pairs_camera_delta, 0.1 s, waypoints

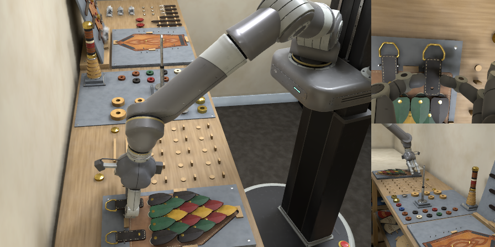R -152 214 1097, -21 78 58, -13 -62 78, 24, tips 0 -25 158, 30 114 166, 0 22 160, -30 114 164. Base. Camera 861, 2 -81 -59

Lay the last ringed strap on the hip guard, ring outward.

position x=+2 y=+5 z=+4 rotation rx=-0.1 ry=+0.0 rz=+0.0 grip=-15 thumb thumb_x=+0 thumb_y=+1 thumb_z=+0 index index_x=+0 index_y=+5 index_z=-4 middle middle_x=+0 middle_y=-2 middle_z=-1 ring ring_x=+0 ring_y=+0 ring_z=+0 | base forward=+0 left=+0 turn_left=+0.0
